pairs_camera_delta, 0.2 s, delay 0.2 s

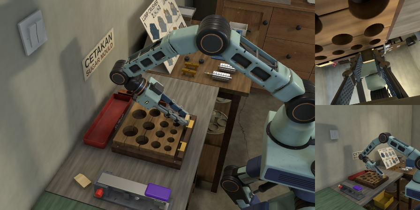R 90 43 1189, 77 56 31, 21 -68 70, 29. Base. Camera 881, 3 -76 -65

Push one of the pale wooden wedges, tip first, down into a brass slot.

position x=+0 y=+2 z=+1 rotation rx=+0.1 ry=-0.1 rz=+0.0 grip=-10 | base forward=+0 left=+0 turn_left=+0.0
